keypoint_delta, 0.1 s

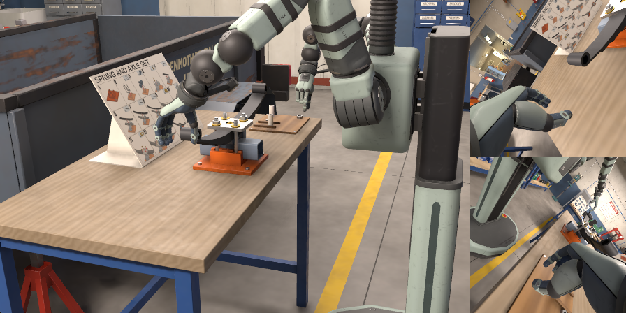R 235 518 1928, -2 100 -4, -36 -5 -93, 16, tips 12 19 104, 13 60 105, 6 36 62, -8 34 55. L -132 389 1193, 0 100 0, 82 0 -57, 40, tips 37 -22 103, 17 -75 105, 6 -75 107, -11 -74 102. Base. Camera 1388, -1 34 94, 100 3 0

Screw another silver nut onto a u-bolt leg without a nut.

R510504518502501505498501497t500500500i500500500m500500500r500500500 L500500500497500502504500497t500500500i500501500m500501500r500499500 B500500500
